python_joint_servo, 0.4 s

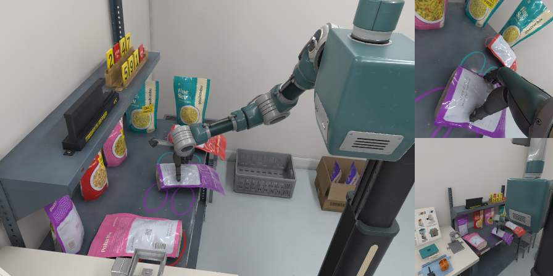R joints 16 34 -37 82 6 -89 111, 469 -318 54, -1 7 -100, 13 -99 -7, 95, tips 16 -9 124, 21 101 126, 4 101 125, -13 100 122, -27 99 105. Torso joints 791. Base. Camera 316 653 850, 5 -83 -55, -99 -9 5
arm.servo_j([0.280, 0.597, -0.638, 1.434, 0.107, -1.559, 1.942])
arm.gripper.move(0.095)
arm.move_thumb(0.016, -0.009, 0.124)
arm.move_index(0.021, 0.101, 0.126)
arm.move_middle(0.004, 0.101, 0.125)
arm.move_ring(-0.013, 0.100, 0.122)
arm.move_little(-0.027, 0.099, 0.105)
torso.move(0.791)
base.move(0.000, 0.000, 0.000)

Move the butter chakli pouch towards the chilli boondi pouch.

arm.servo_j([0.267, 0.666, -0.545, 1.348, 0.162, -1.499, 1.914])
arm.gripper.move(0.082)
arm.move_thumb(0.014, -0.005, 0.125)
arm.move_ring(-0.012, 0.101, 0.122)
arm.move_little(-0.028, 0.101, 0.104)
